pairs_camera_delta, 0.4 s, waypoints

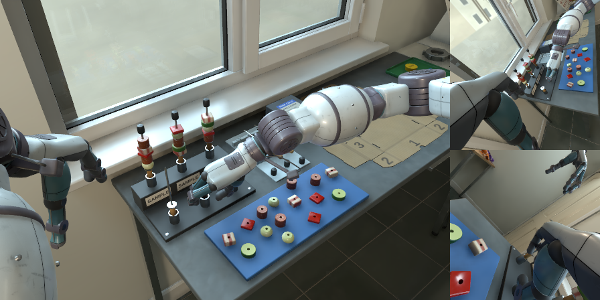R -47 126 972, -44 63 64, -77 10 -63, 33, tips 23 22 137, 24 95 138, 9 54 93. L -242 87 639, 3 78 62, -15 62 -77, 119, tips 22 14 152, 30 -130 154, 6 -130 154. Base. Camera 1576, -3 -78 -62

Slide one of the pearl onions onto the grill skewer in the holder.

R: position x=+35 y=-1 z=+9 rotation rx=-13.1 ry=+20.8 rz=-3.5 grip=+1 thumb thumb_x=+0 thumb_y=+0 thumb_z=+0 index index_x=+0 index_y=+0 index_z=+0 middle middle_x=+0 middle_y=+0 middle_z=+0 | base forward=+0 left=+0 turn_left=+0.0
